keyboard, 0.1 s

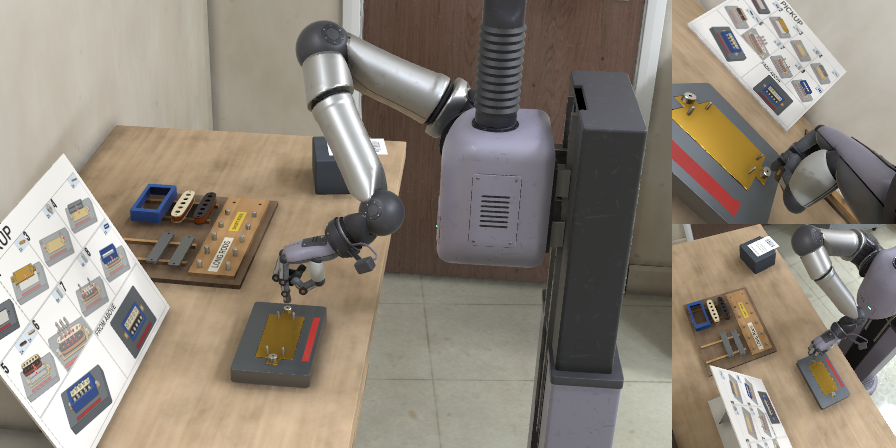R -67 906 1495, -27 96 -5, -96 -26 13, 0, tips 17 37 68, 15 40 104, 5 37 62, -9 34 55. Base. Camera 1809, 0 46 89, 100 -1 0

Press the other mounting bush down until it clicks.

> f2
